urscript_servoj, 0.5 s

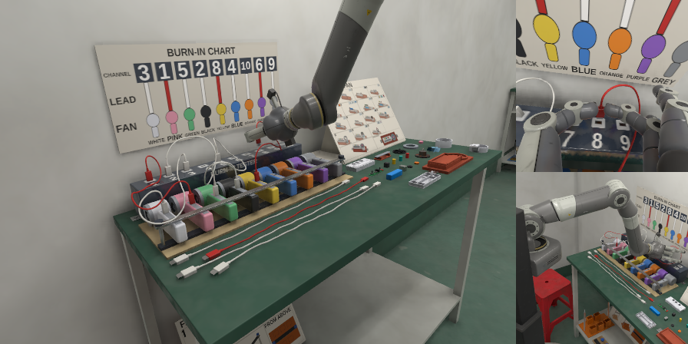R joints 42 71 13 88 7 -55 89, 766 -420 141, 84 -43 -34, -42 -90 9, 8, tips 0 -18 158, 30 95 176, 0 13 161, -30 95 176. Torso joints 904. Base. Camera 325 423 341, 45 -83 -33, -89 -45 -7
servoj([0.7380, 1.2411, 0.2247, 1.5333, 0.1137, -0.9547, 1.5559])
rq_move(241)
set_thumb([0.000, -0.018, 0.158])
set_index([0.030, 0.095, 0.176])
set_middle([0.000, 0.013, 0.161])
set_ring([-0.030, 0.095, 0.176])
set_torso([0.904])
set_base([0.000, 0.000, 0.0000])

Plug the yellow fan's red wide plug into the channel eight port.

servoj([0.7364, 1.2506, 0.2255, 1.5259, 0.1160, -0.9561, 1.5553])
rq_move(255)
set_thumb([0.000, -0.013, 0.155])
set_index([0.030, 0.094, 0.176])
set_middle([0.000, 0.006, 0.157])
set_ring([-0.030, 0.094, 0.177])
